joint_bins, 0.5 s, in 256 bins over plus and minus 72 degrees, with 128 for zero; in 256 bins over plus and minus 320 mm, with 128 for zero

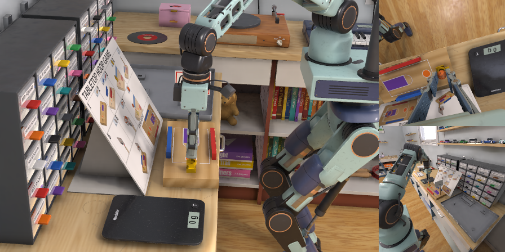R joints -45 57 14 58 -14 67 59, 436 512 99, 1 0 -100, 0 100 0, 25. Torso joints 322. Base. Camera 394 1775 795, 4 -89 -45, -100 -6 4

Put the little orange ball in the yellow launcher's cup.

128 129 128 129 128 126 128 36 128 128 128 128
